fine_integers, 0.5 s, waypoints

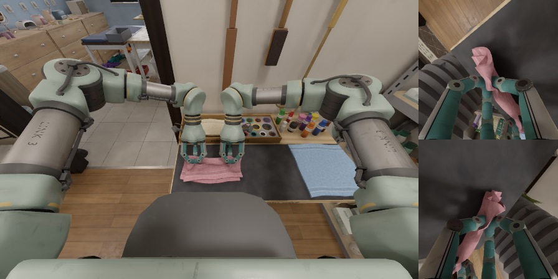R 405 -84 72, -47 0 -88, -88 0 47, 2, tips 0 -12 145, 6 5 144, -5 6 144. L 404 56 73, -46 -1 -89, 89 0 -46, 3, tips 0 11 143, 7 -6 143, -5 -6 142. Base. Head 0 49. Camera 105 0 540, 66 0 -75, 0 -100 0
40504,-8424,7219,19493,-19481,-4815,164,0,-1165,14541,554,467,14448,-515,554,14397,40418,5621,7251,-19502,-19577,4861,299,0,1139,14295,737,-571,14257,-523,-575,14187,0,0,0,-4,8486

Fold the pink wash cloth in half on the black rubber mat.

42105,-8434,5221,19573,-19545,-4712,2946,0,1508,12781,-2392,-1404,11723,2226,-1273,11752,42009,5680,5368,-19519,-19589,4820,1752,0,-862,13066,-1739,964,12113,1657,942,12217,25,0,-1,-73,8492
